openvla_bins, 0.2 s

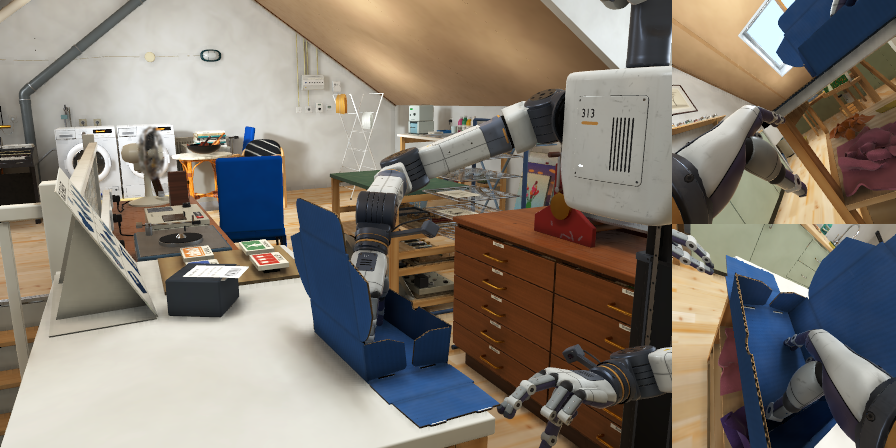R 62 187 995, 1 98 19, -28 19 -94, 96, tips 15 -11 122, 24 106 124, 6 107 125, -10 40 67, -21 39 59. L 279 300 839, -67 72 -19, 60 67 43, 96, tips 15 12 123, 24 -103 125, 7 -106 125, -10 -40 67, -21 -39 59. Base. Camera 1264, -3 -98 -22

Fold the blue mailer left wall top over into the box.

128 128 128 128 128 128 255 128 128 128 128 128 128 128 128 128 128 128 128 128 128 128 109 136 121 125 127 135 255 128 128 128 128 128 128 128 128 128 128 128 128 128 128 128 128 128 128
